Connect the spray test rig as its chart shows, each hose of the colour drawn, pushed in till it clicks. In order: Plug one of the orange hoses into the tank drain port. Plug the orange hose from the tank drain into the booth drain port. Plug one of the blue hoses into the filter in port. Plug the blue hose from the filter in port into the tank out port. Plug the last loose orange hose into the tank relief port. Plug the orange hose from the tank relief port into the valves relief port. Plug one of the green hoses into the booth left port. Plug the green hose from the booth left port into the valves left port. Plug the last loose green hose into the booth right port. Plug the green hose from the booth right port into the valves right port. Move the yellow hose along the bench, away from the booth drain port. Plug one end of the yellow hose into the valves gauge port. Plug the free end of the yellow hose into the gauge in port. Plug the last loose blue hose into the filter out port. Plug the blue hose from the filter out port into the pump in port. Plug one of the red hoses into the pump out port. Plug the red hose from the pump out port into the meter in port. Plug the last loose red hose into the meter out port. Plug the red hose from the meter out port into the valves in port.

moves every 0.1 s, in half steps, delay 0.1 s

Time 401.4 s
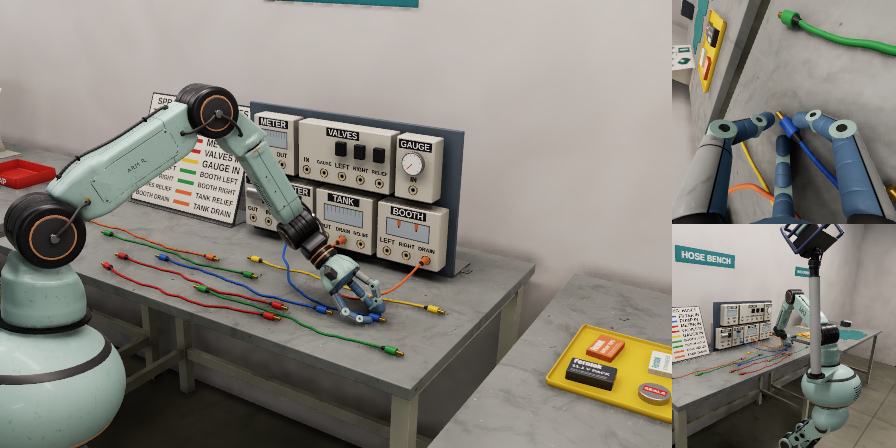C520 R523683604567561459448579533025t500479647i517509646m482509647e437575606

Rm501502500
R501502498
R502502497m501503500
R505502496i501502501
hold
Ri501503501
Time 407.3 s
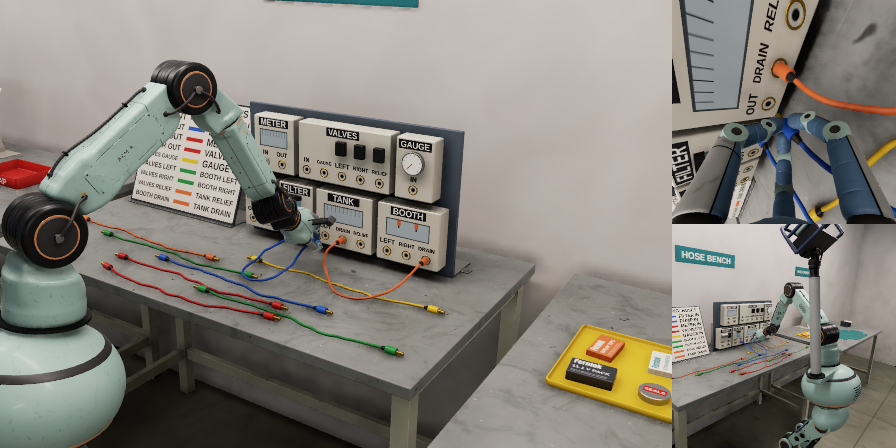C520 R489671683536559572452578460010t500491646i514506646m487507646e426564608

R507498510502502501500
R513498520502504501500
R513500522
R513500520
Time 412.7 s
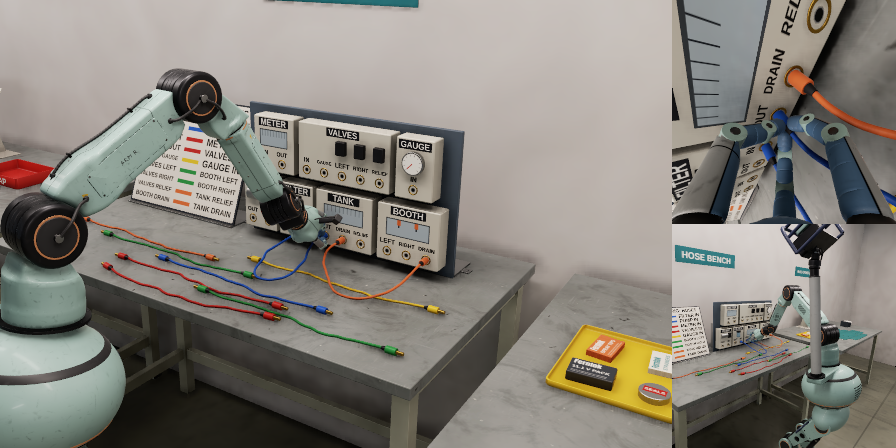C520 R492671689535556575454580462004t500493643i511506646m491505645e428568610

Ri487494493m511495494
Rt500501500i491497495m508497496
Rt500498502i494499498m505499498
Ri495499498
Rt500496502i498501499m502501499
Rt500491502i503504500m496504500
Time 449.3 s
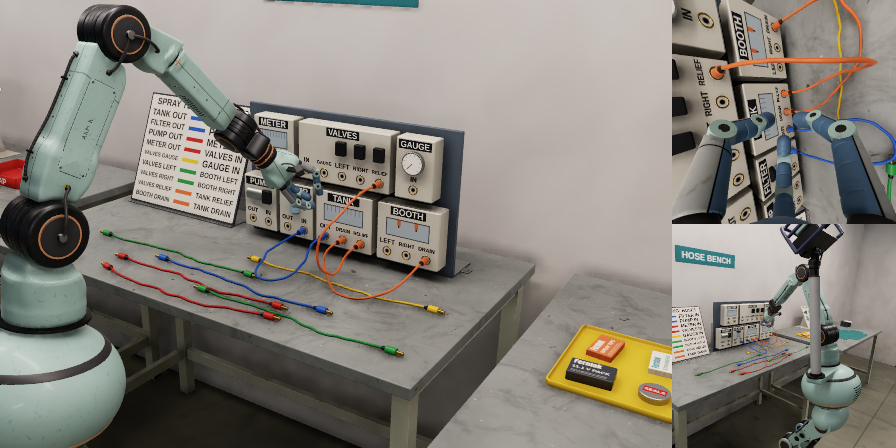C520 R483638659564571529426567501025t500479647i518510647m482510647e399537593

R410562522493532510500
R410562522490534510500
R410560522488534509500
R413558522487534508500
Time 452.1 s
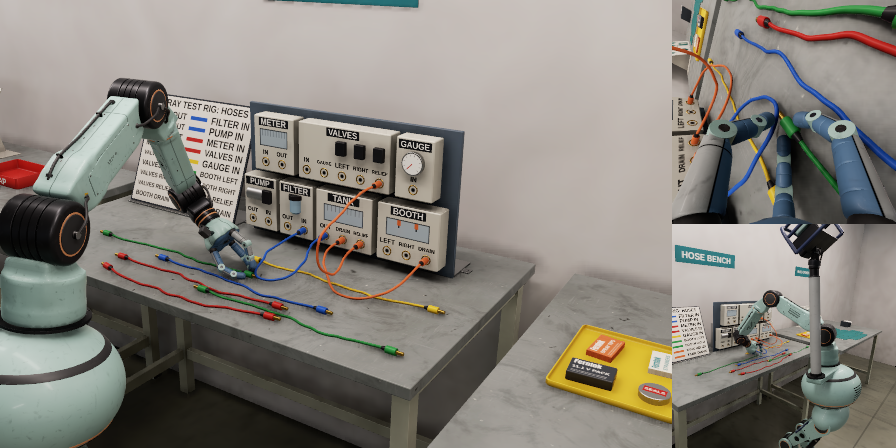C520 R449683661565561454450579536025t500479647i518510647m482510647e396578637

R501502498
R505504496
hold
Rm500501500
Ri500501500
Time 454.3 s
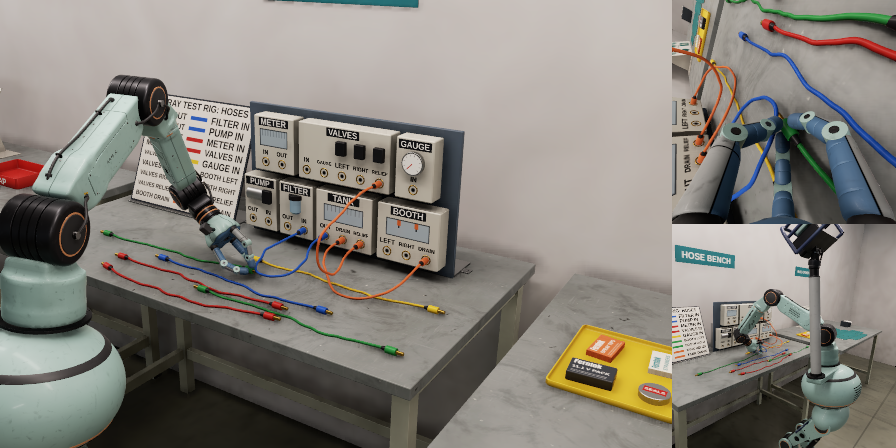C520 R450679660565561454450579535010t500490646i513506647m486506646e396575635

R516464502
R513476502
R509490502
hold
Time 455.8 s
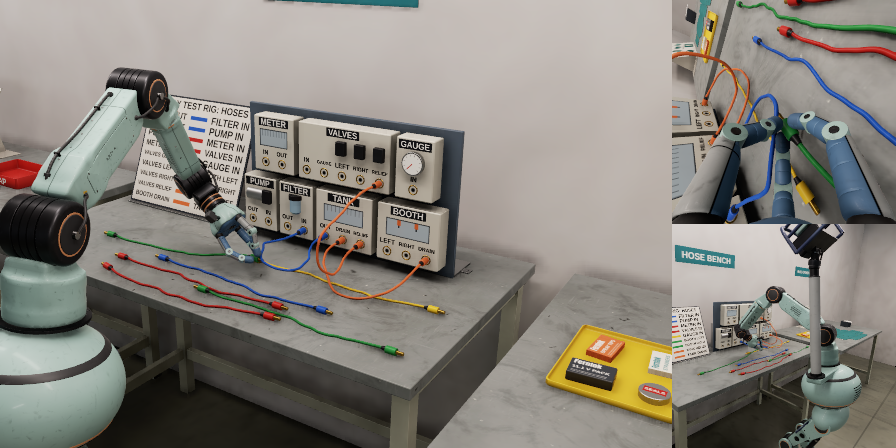C520 R453673660565561454450579535010t500490646i513506647m486506646e397572633

R500484497502496504500
R502466491504492508500
R503438482507486510500
R505414476509480514500
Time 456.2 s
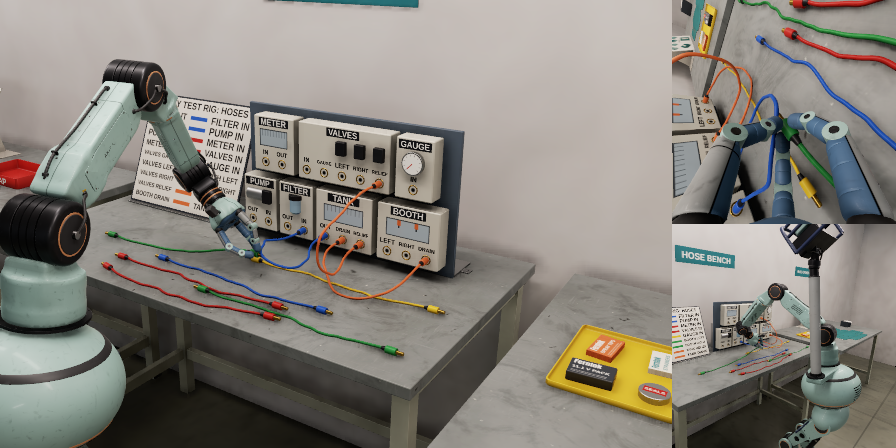C520 R453666659564565460444576534010t500490646i513506647m486506646e396563627

R503398472514476515500
R503394470516474515500
R504390468517474511500
R504392468520474507500t500498501
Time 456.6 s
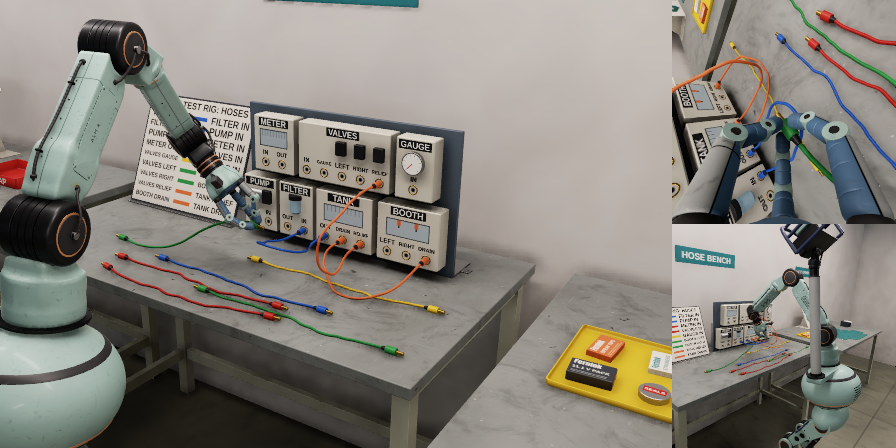C520 R454643653563575481431566530010t500490646i513506647m486506646e392541603

R504392468520472503500t500496501
R504392468521472499500t500495502
R505392466521474496500t500495501
R509400464519474492500
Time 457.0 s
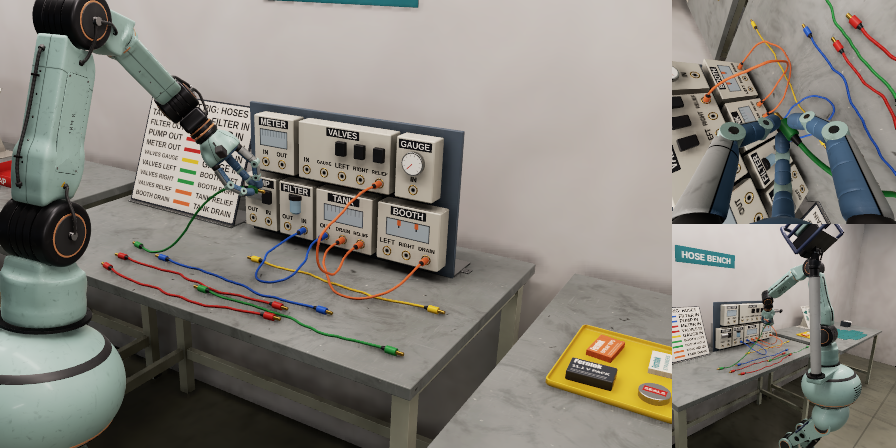C520 R455620646565576507426562525013t500485648i513505646m486506646e382528575

R526412459517476488500t500501499
R545426451512480487500
R565450444504486485500
R579476442498492486500
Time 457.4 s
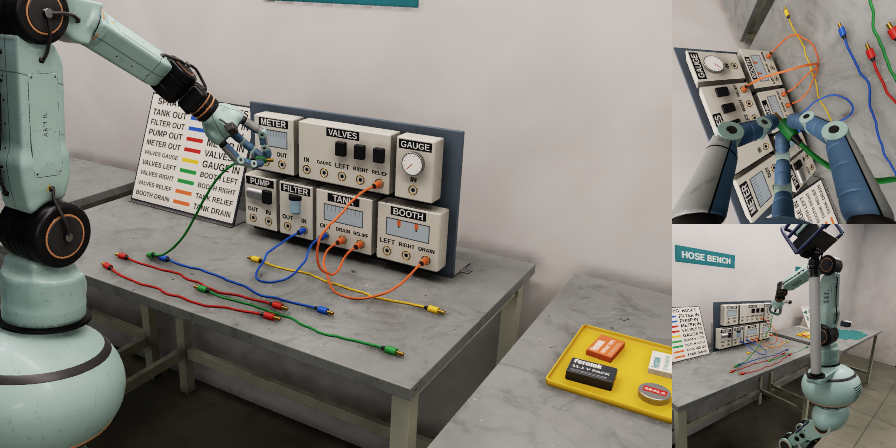C520 R464604636570568524429567519013t500485647i513505646m486506646e372525560

R588494444494496488500
R593506447490496490500
R592526462488490493500
R588546477486482495500
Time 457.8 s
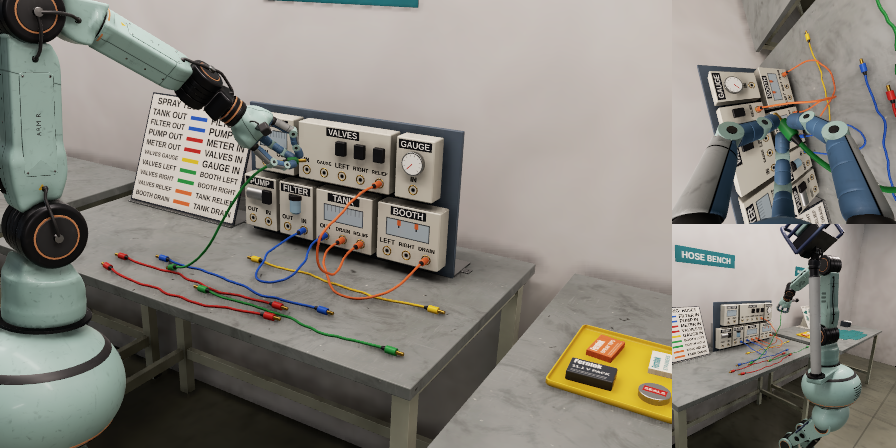C520 R483605625573564524433573510013t500485647i513505646m486506646e375526566

R577566501486476499500
R566582522486474502500
R556590535482474504500
R550594540480474503500
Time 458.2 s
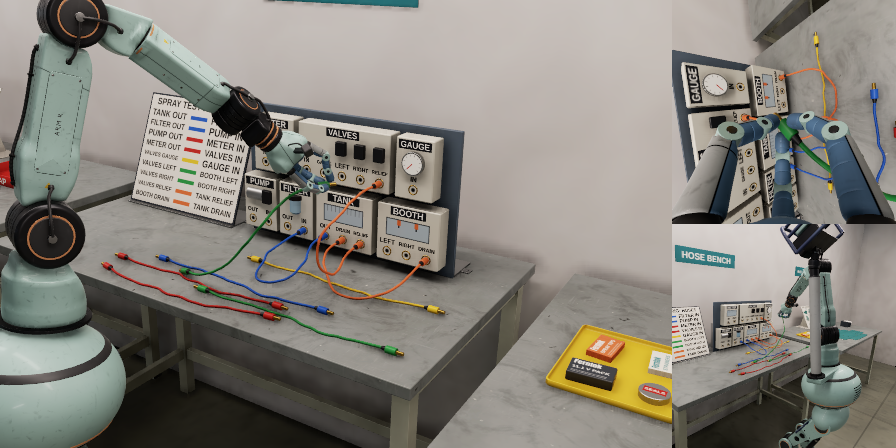C520 R498621629568568529432573489013t500485647i513505646m486506646e393530577

R547592541492470501500
R548596539506464499500
R548594539507466498500
R550596540500468497500
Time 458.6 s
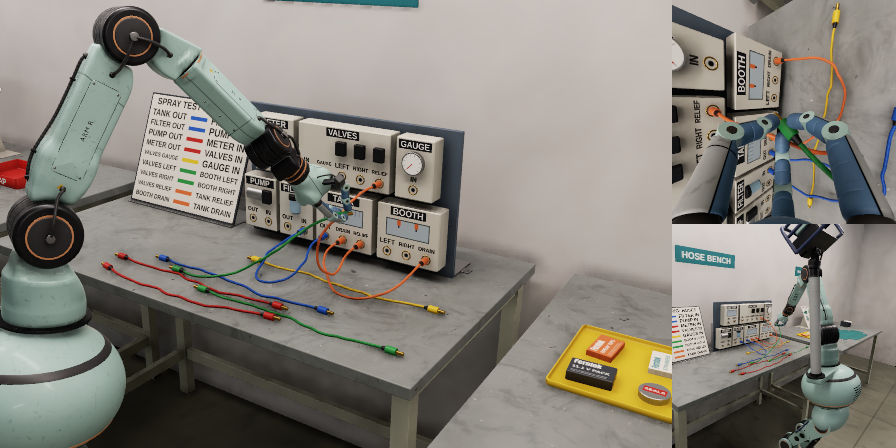C520 R508641637559568543438573472013t500485647i513505646m486506646e413540585

R546596542499470494500
R544596541500470493500
R544590541503472490500
R542582544505472486500
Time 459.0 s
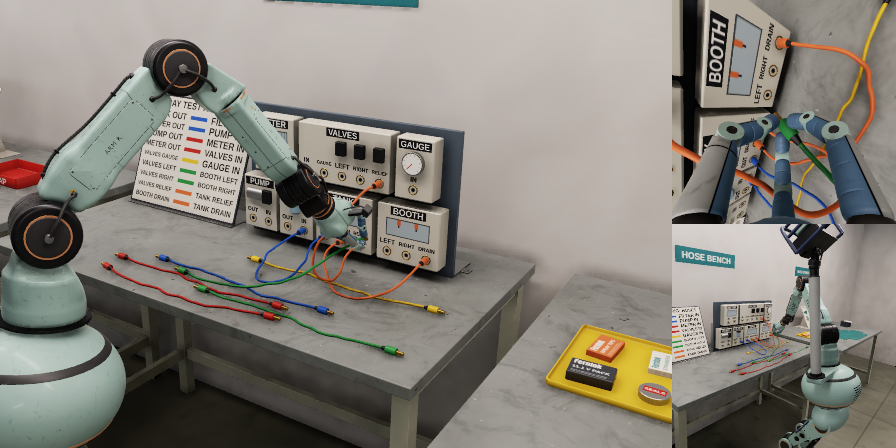C520 R518660647552565555450576459013t500485647i513505646m486506646e431556591

R536560545506476485500
R532544547506478485500
R525526539507484488500
R517520531504488491500
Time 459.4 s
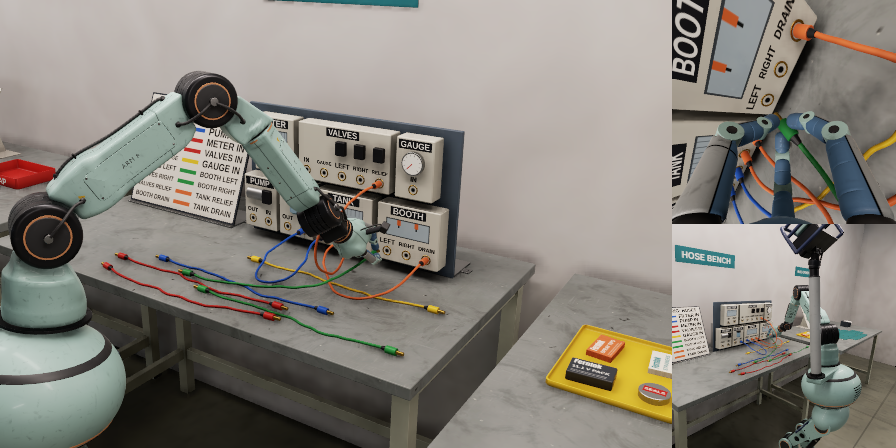C520 R525669656549557566465582455013t500485647i513505646m486506646e441569594

R509512517
R502504507501498498500
hold
hold
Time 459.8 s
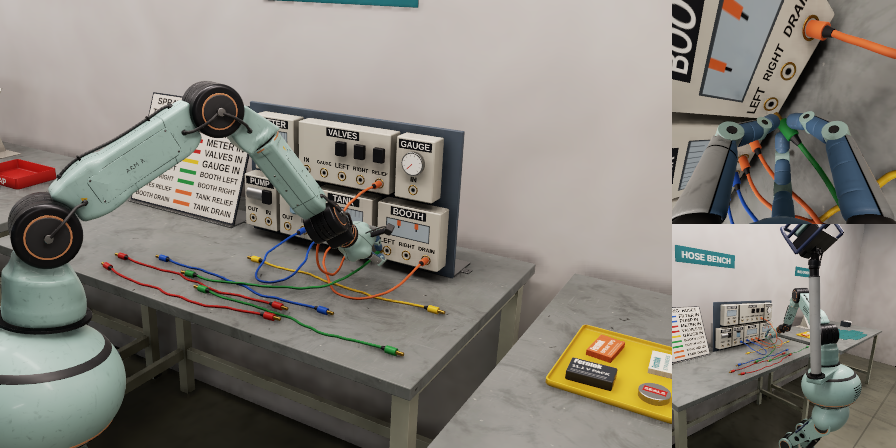C520 R527670658548555568468583455013t500485647i513505646m486506646e442572595

R507504510499498502500
R514508521496498502500
R516508525
R513508522
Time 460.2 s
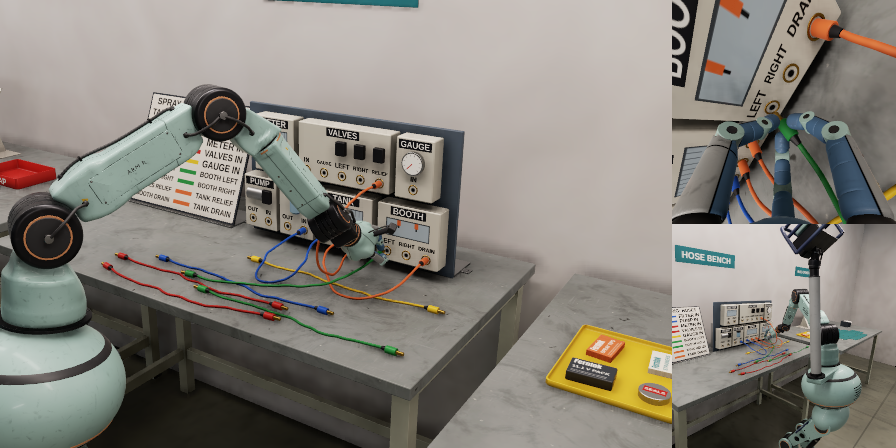C520 R529671662547557567468582453013t500485647i513505646m486505646e443575597

R508508519
R505506516499498502500
R504500511496494505500
R506490505494492505500
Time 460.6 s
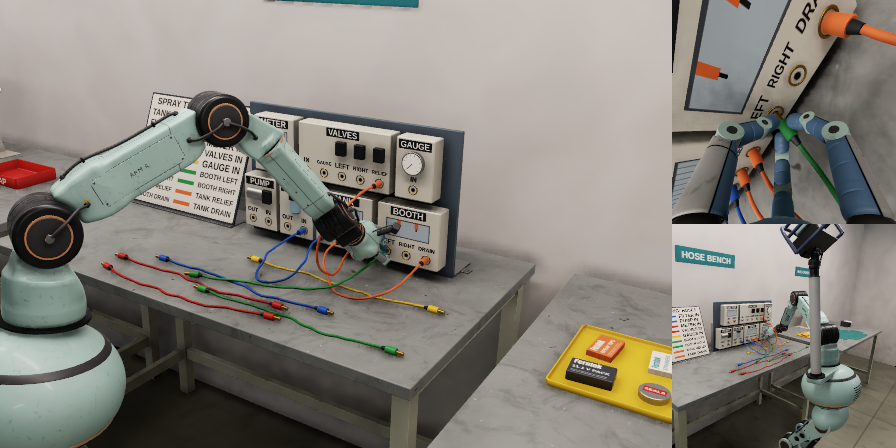C520 R530672665545558568467581452013t500486647i513505646m486505646e444577598

R508488503492496504500
R505492506497500500500
R501498508508506496500
R498504506516512489500
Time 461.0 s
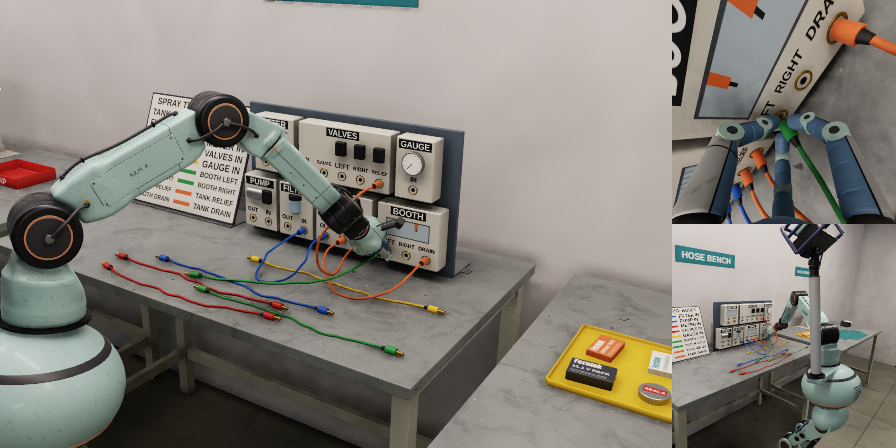C520 R531671666544559567467580451013t500486647i512506646m486506647e444577598

R500506503518504486500
R504506501516490489500
R509502502504482498500
R509498504494484505500
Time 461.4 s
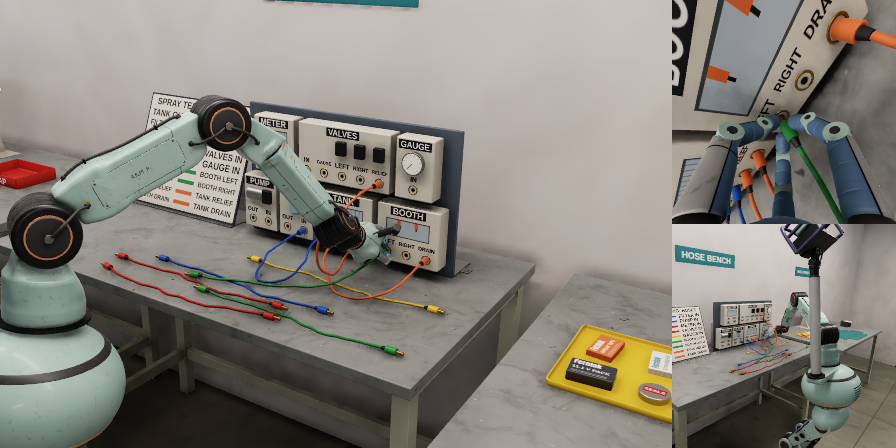C520 R531672666545551574474586457013t500486647i512507646m486507647e446580597

R505496506492498504500
R502496507497510500500
hold
R500500503
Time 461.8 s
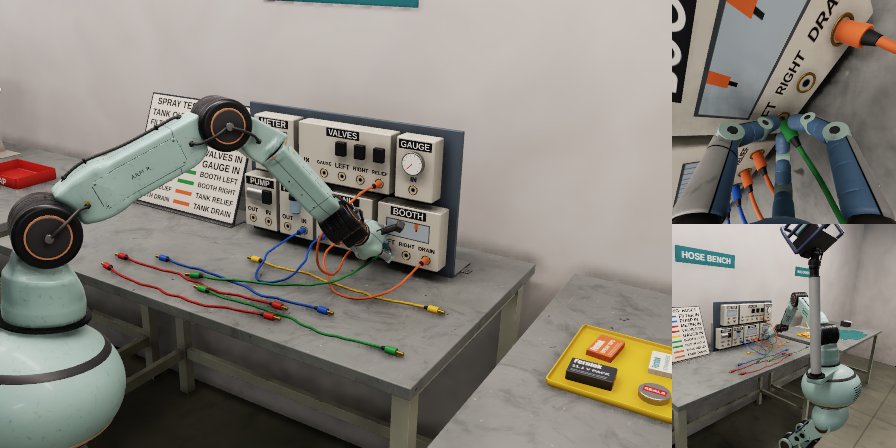C520 R532671666545554571471584454013t500487647i512507646m486507647e445579597

hold
hold
Rt500501500i491497496m509497496
Ri496499499m504499499
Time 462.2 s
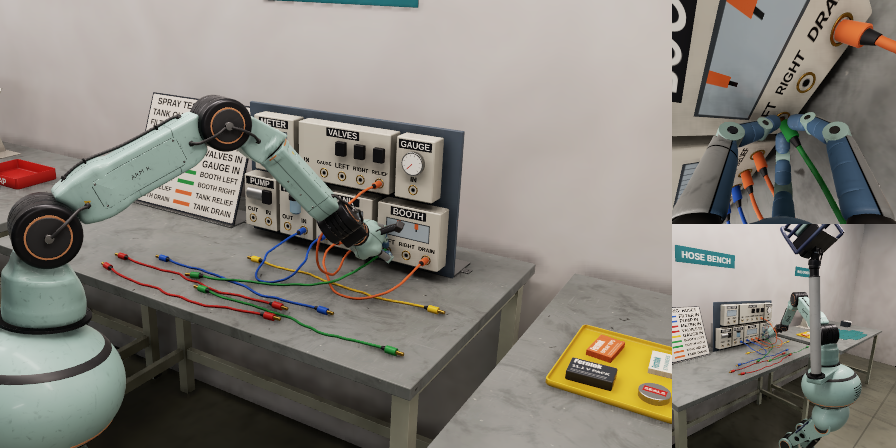C520 R532671666545554571471584454013t500487647i512506646m485507647e445579597

Rt500499500i501500500m499500500
R497502498499502502500t500498500i501501500m499501500
R493502490
R488504483496502502500
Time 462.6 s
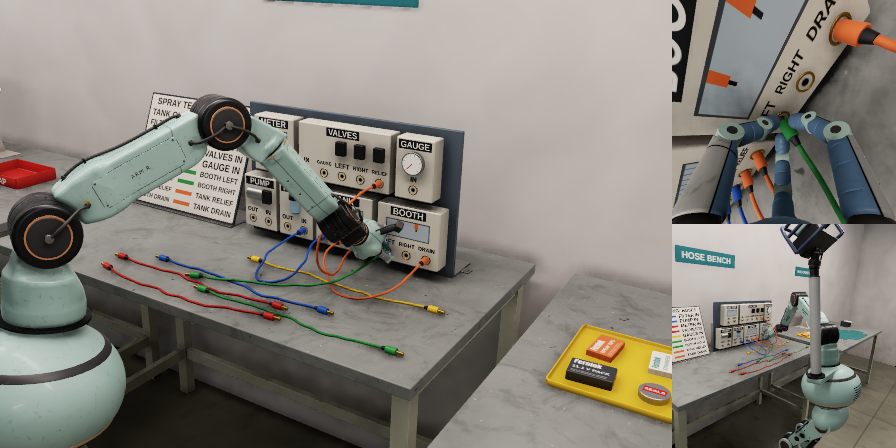C520 R531672665545555570470584454016t500486647i514507646m484507647e445578597

R487504480496502502500
R492502487496500502500
R496502495t500499500m502500500
hold
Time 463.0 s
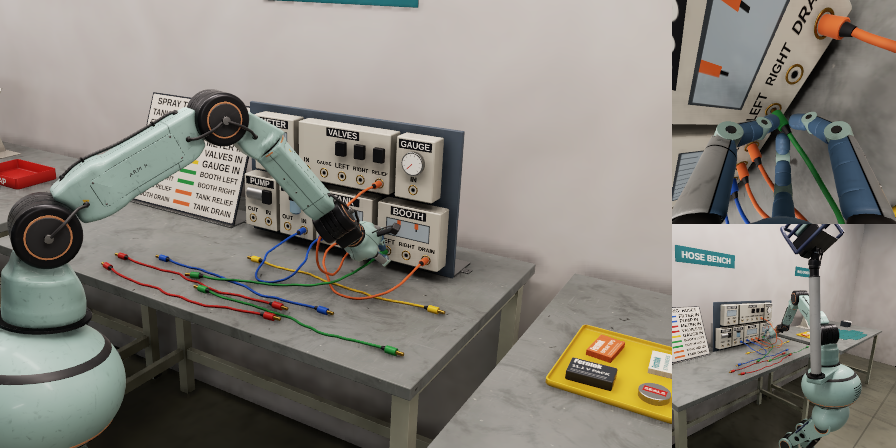C520 R529672662545557569469582452016t500485647i514507646m484508647e444576597

Rt500499500
Rt500504500i498499501m504499500
Rt500505500i497498501m506498500
Rt500505500i496498501
